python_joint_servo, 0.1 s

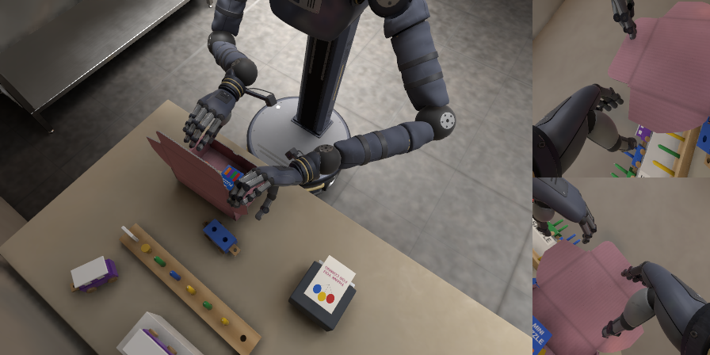R joints 27 4 -49 107 -40 -54 37, 595 50 204, 81 0 -58, 55 32 77, 96, tips 15 -12 123, 21 104 125, 4 106 125, -12 107 122, -27 101 104. L joints 29 51 -41 102 -57 -14 76, 662 241 199, 92 2 -39, -31 62 -72, 70, tips 15 -4 125, 21 -89 125, 4 -89 125, -12 -89 122, -27 -90 109. Torso joints 652. Base. Camera 863 446 898, -37 -27 -89, -61 79 1
right.servo_j([0.465, 0.063, -0.860, 1.860, -0.701, -0.945, 0.651])
right.gripper.move(0.096)
right.move_thumb(0.015, -0.012, 0.123)
right.move_index(0.021, 0.104, 0.125)
right.move_middle(0.004, 0.106, 0.125)
right.move_ring(-0.012, 0.107, 0.122)
right.move_little(-0.027, 0.101, 0.104)
left.servo_j([0.500, 0.894, -0.709, 1.777, -0.987, -0.236, 1.329])
left.gripper.move(0.070)
left.move_thumb(0.015, -0.004, 0.125)
left.move_index(0.021, -0.089, 0.125)
left.move_middle(0.004, -0.089, 0.125)
left.move_ring(-0.012, -0.089, 0.122)
left.move_little(-0.027, -0.090, 0.109)
torso.move(0.652)
base.move(0.000, 0.000, 0.000)

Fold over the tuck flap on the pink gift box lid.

right.servo_j([0.452, 0.027, -0.881, 1.819, -0.926, -0.918, 0.863])
right.move_thumb(0.015, -0.013, 0.123)
right.move_index(0.021, 0.105, 0.125)
right.move_little(-0.028, 0.104, 0.102)
left.servo_j([0.497, 0.892, -0.705, 1.776, -0.990, -0.234, 1.332])
left.move_index(0.021, -0.088, 0.125)
left.move_little(-0.027, -0.091, 0.109)
